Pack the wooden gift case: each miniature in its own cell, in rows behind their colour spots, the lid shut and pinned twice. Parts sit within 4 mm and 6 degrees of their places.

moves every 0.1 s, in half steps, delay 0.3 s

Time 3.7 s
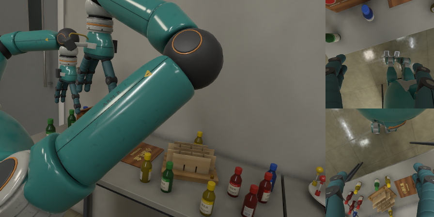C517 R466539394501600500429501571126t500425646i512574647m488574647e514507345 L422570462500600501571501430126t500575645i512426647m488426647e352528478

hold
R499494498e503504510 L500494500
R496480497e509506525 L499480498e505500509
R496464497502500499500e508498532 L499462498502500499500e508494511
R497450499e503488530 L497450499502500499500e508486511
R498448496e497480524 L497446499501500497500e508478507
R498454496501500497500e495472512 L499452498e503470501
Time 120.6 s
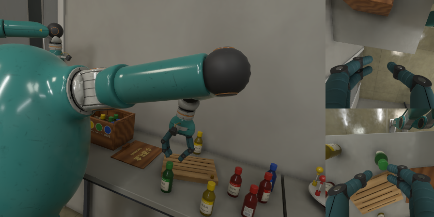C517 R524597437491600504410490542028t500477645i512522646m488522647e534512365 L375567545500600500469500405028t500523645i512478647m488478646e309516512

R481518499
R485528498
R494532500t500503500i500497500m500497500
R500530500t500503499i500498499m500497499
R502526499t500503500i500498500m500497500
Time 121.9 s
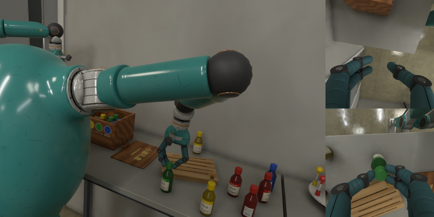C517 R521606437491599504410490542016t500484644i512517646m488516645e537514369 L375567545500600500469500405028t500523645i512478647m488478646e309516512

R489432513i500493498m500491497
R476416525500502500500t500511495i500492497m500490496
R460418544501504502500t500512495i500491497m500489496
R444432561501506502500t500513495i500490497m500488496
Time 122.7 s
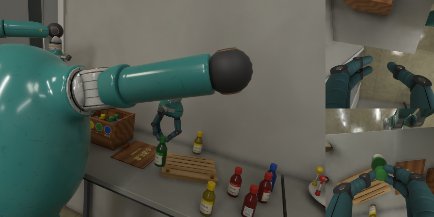C517 R511584447491600504411490545011t500486644i512515646m488514646e538512373 L375567545500600500469500405028t500523645i512478647m488478646e309516512

R426472578501508502500
R426474578501508502500
R426472578500508500500
R426472578500506500500
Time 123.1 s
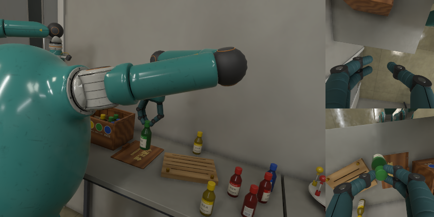C517 R495578464492600504413491549011t500486645i512514646m488514646e544512398 L375567545500600500469500405028t500523645i512478647m488478646e309516512

R426472578502506499500
R425472576502508499500e453482602
R427472575500508500500e446480593
R427472575501506502500e440482586
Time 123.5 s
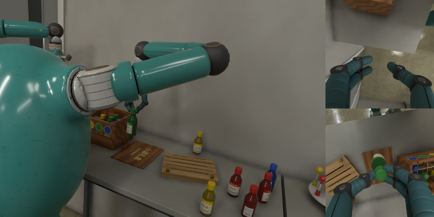C517 R480572480492600504416491554011t500486645i512514646m488514646e540511425 L375567545500600500469500405028t500523645i512478647m488478646e309516512

R427476575501506502500e435486584
R428474577502508499500
R428472577502508499500
R428474573500506500500
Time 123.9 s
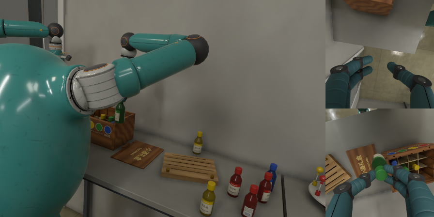C517 R464567497493600505419491558011t500486645i512514646m488514646e529507446 L375567545500600500469500405028t500523645i512478647m488478646e309516512

R440494562500506500500
R455516547
R476530527502502501500e475510521
R492532510
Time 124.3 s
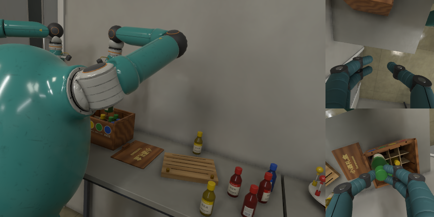C517 R448562514494600504423492563011t500486645i512514646m488514646e509505465 L375567545500600500469500405028t500523645i512478647m488478646e309516512

R501520502
hold
hold
hold
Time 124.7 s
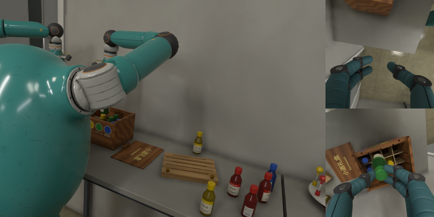C517 R445568518493600505423491564011t500486645i512514646m488514646e506507468 L375567545500600500469500405028t500523645i512478647m488478646e309516512

R500516500499500498500
R502532499497500497500
R502548499
R500554500
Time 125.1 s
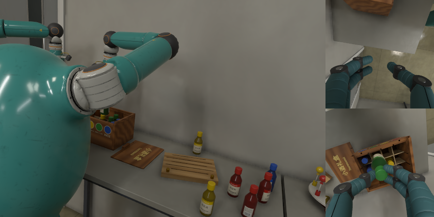C517 R445569518493600505423492564011t500486645i512514646m488514646e506508468 L375567545500600500469500405028t500523645i512478647m488478646e309516512

R499560498
R500564500
R500576500e501534510
R500584500e497536511
